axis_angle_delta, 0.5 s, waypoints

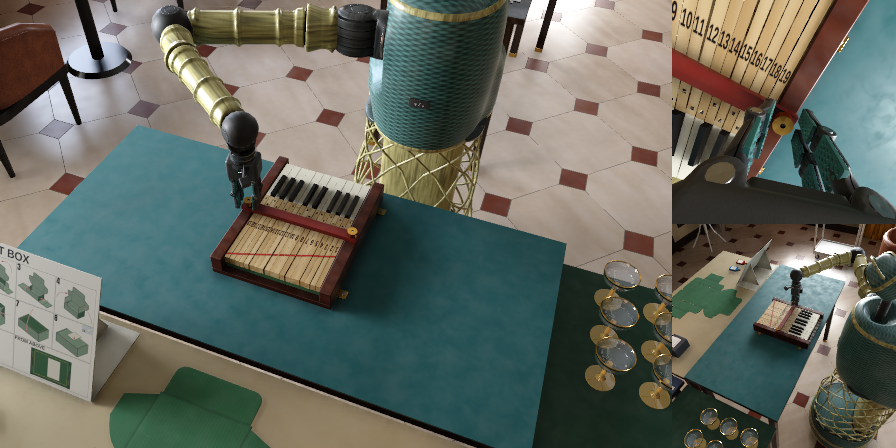R 584 -373 897, 0 -1 -100, 14 -99 1, 34. Base. Camera 1642 158 2050, -66 -18 -73, -28 96 2

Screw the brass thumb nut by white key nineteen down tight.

position: 0.0 0.0 -0.1; rotation: 0.06 0.03 1.00 2.5; gripper: 1.5
base: 0.0 0.0 0.0
